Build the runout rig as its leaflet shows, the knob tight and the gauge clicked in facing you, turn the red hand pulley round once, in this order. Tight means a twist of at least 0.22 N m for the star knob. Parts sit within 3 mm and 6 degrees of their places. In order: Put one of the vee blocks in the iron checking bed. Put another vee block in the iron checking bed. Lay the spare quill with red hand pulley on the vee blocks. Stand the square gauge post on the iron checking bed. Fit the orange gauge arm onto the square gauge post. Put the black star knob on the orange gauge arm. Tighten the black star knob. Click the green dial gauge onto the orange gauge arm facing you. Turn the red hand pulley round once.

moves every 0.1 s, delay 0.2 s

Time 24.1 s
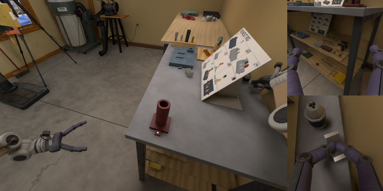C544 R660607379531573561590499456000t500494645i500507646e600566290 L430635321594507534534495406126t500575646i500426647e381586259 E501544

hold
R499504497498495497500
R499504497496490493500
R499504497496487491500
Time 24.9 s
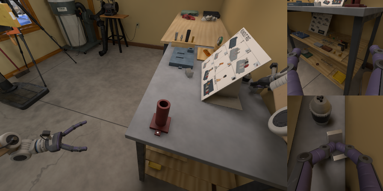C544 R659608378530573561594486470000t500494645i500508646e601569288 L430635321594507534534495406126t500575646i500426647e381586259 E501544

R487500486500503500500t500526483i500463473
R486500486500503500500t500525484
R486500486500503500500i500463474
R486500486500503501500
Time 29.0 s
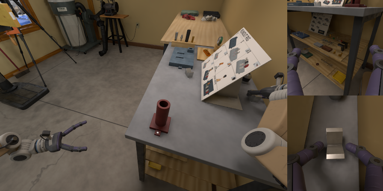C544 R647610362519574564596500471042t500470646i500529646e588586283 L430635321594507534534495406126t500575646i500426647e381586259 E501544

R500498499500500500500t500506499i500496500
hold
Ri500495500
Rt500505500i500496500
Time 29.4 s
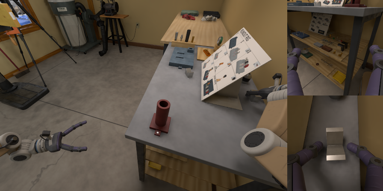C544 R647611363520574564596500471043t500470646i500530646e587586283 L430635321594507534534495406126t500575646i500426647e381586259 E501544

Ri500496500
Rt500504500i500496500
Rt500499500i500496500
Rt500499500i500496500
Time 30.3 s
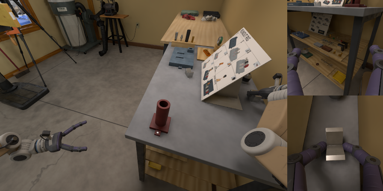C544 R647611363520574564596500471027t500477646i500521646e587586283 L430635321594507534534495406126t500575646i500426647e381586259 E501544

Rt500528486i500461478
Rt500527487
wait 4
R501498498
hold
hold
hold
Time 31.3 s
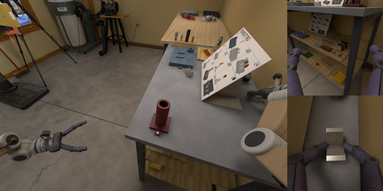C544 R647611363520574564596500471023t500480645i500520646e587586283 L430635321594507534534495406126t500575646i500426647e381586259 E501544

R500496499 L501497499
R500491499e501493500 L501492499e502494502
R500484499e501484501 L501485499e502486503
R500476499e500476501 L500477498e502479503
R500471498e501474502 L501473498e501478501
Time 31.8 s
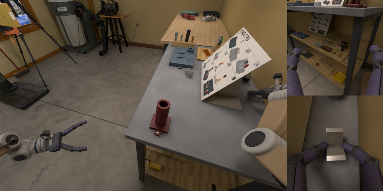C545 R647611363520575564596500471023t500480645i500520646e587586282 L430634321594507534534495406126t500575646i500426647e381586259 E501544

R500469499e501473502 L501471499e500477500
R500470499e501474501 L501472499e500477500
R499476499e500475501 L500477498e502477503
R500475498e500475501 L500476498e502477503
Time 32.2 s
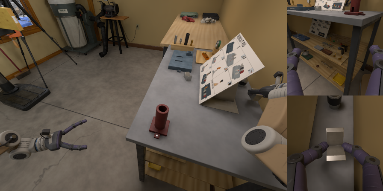C544 R648609364520574564596500471023t500480645i500520646e588585284 L430633322594507534534495406126t500575646i500426647e381585259 E501544

R500477498e499476501 L501477498e503478504
R500476499e500476501 L501477498e502478503
R499477499e500476501 L501478498e502478503
R500476499e500476501 L500476499e501477502
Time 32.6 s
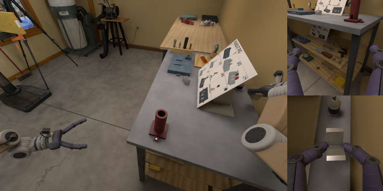C544 R648609364520574564596500471023t500480645i500520646e588584285 L430633323594507534534495406126t500575646i500426647e381585260 E501544

R500476498e500476501 L500476499e502477503
R500476498e499475501 L500477498e502477503
R499477498e499475501 L501477498e502477503
R499480499e499476501 L501480498e504478505
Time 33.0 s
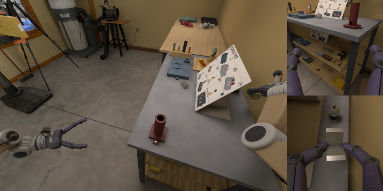C544 R648609365520574564596500471023t500480645i500520646e588584285 L430633323594507534534495406126t500575646i500426647e381585261 E501544

R500486498e498480501 L501486499e505482506
R500492498e499488502 Le503490505
hold
hold
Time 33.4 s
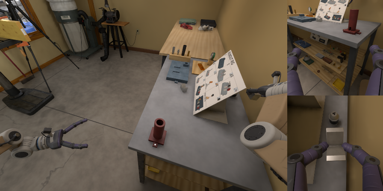C544 R648611366520574564596500471023t500480645i500520646e587582286 L430634324594507534534495406126t500575646i500426647e382584263 E501544

hold
L500497498
R499497497 L500495498
R494497487500501500500 L501486498
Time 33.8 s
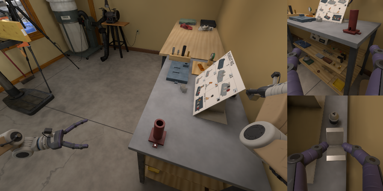C544 R648611365520574564596500471023t500480645i500520646e587583286 L430635324594507534534495406126t500575646i500426647e382585263 E501544

R488496476500503500500 L501474498
R483495463500504500500 L501458498e486500474
R478495455500504500500 L500446498e485500469
R475495451500504500500 L499439498
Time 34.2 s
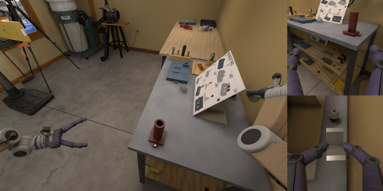C545 R646611362520575564595500470023t500480645i500520646e585587283 L430632324594507534535495406126t500575646i500426647e380585259 E501544

R474496452500504500500 L500442498
R472495453 L501453499
R469495453500501501500 L501466499e493494494
R466494452 L501480499e494494497
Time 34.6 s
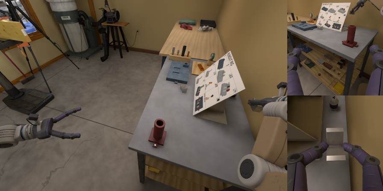C544 R636610343525574563593499463023t500480645i500520646e585602267 L430608324594508534535495406126t500575646i500426647e375585247 E501544

R467495457
R480500490
R493505524
R502506539
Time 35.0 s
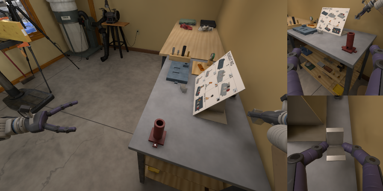C544 R625608327526574562593499462023t500480645i500520646e595608244 L430600324594508534534495406126t500575646i500426647e373584245 E501544

R503503532
R502500516
R501498503500500500500
hold
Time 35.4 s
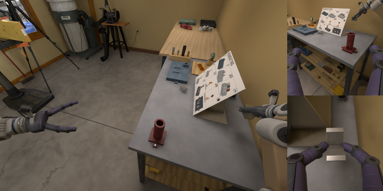C544 R622611336525574562593500462023t500480645i500520646e591607252 L430600324594507534534495406126t500575646i500426647e373584245 E501544

R501498498
hold
hold
R501498499 L500497498
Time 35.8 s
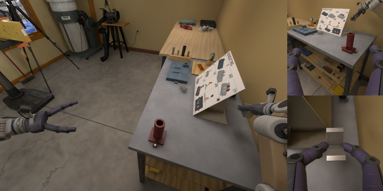C544 R622611338525575562593500463023t500480645i500520646e591607254 L430599324594507534534495406126t500575646i500426647e373584245 E501544

R502498500
L501497498
hold
R500498498
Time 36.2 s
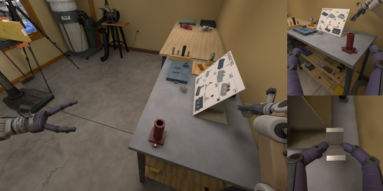C544 R622611338525574562593500463023t500480645i500520646e590607254 L430599324594507534534495406126t500575646i500426647e373584245 E501544

hold
B500502499
B501509495
B501518489
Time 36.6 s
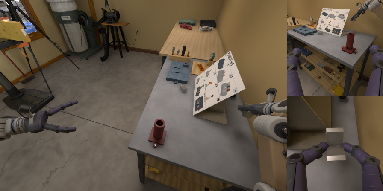C544 R622611338525574562593500463023t500480645i500520646e590607254 L430599324594507534534495406126t500575646i500426647e373584245 E501544

B502529482
B503538475
B505546470
B505554466
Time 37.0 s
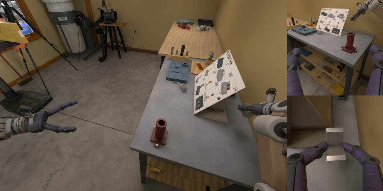C544 R622612338525575562593500463023t500480645i500520646e588607254 L430599324594507534534495406126t500575646i500426647e370584246 E501544

B506562462
B507566458
B508571455
B508573454
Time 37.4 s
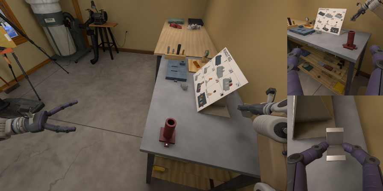C544 R622611338525575562593500463023t500480645i500520646e590607255 L430599324594507534534495406126t500575646i500426647e373584245 E501544

B508574453
B507573454
B507570456
B507567458
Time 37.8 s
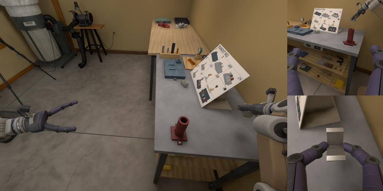C544 R622611338525574562593500463023t500480645i500520646e590607255 L430599324594507534534495406126t500575646i500426647e373584245 E501544

B506560462
B505554466
B504546471
B503536477
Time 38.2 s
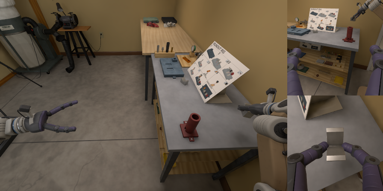C544 R623611338525574562593499463023t500480645i500520646e591607254 L430599324594507534534495406126t500575646i500426647e374584245 E501544

B502528482
B502517489
B502509495
B504507495
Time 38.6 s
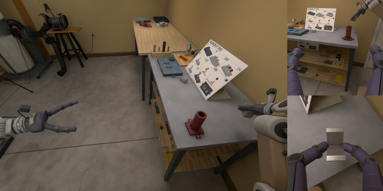C544 R623611338525574562593499462023t500480645i500520646e591607254 L431599324594507534534495406126t500575646i500426647e374584245 E501544

B511513489
B519522480
R497497501 B527531472
B533538466
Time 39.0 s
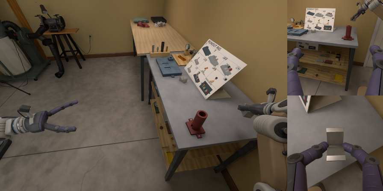C544 R622611338525574562593500462023t500480645i500520646e589607255 L430599324594507534534495406126t500575646i500426647e372584246 E501544

B538544461
B542548457
B545551454
B547553453
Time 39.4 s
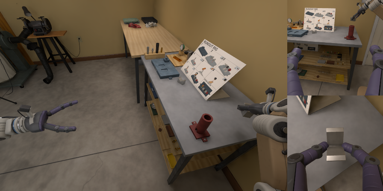C544 R622611338525575562593500463023t500480645i500520646e590607255 L430599324594507534534495406126t500575646i500426647e373584246 E501544

B545551455
B542549457
B539545460
B533539466
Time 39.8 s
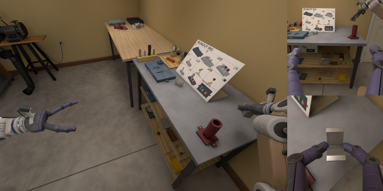C544 R623611338525574562593499463023t500480645i500520646e591607254 L430599324594507534534495406126t500575646i500426647e374584245 E501544

B527531472
B519522480
B511514488
B504506496
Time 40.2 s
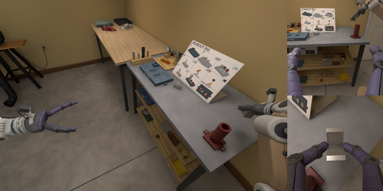C545 R623611337526574562593499462023t500480645i500520646e591607253 L431599324594507534534495406126t500575646i500426647e374584244 E501544

B504504496
B507508493
B511514488
B516520483
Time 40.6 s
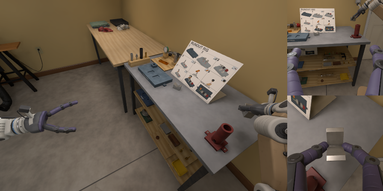C544 R623611337525574562593500462023t500480645i500520646e590607254 L430599323594507534534495406126t500575646i500426647e373584245 E501544

B521524479
B525529475
B529534470
B533538466
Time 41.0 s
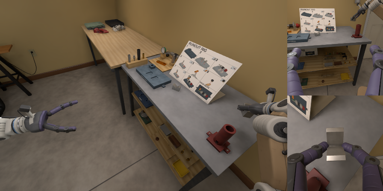C544 R622611338525575562593500463023t500480645i500520646e589607255 L430599324594507534534495406126t500575646i500426647e372584248 E501544

B537542462
B539546460
B543550457
B545551455
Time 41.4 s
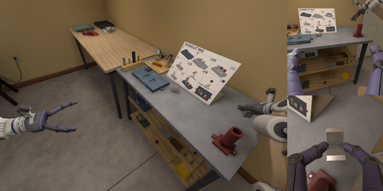C544 R622611338525574562593500463023t500480645i500520646e590607255 L430599324594507534534495406126t500575646i500426647e373584246 E501544

B548554452
B549555451
B551558449
B552558448
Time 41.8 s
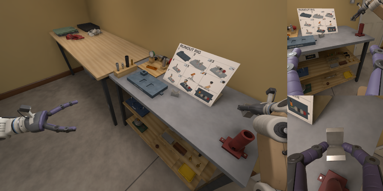C544 R622611338525574562593500463023t500480645i500520646e590607255 L430599324594507534534495406126t500575646i500426647e373584245 E501544

B553559447
B553559447
B551557449
B551557449
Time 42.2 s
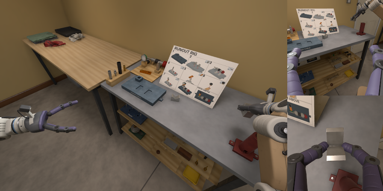C544 R622611338525574562593500463023t500480645i500520646e590607255 L430599324594507534534495406126t500575646i500426647e373584246 E501544

B549555451
B548554452
B545551454
B544550456
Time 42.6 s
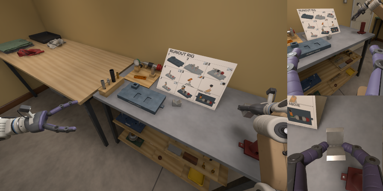C544 R623611338525574562593500463023t500480645i500520646e590607255 L430599324594507534534495406126t500575646i500426647e373584245 E501544

B540546460
B538543462
B533538466
B530534470
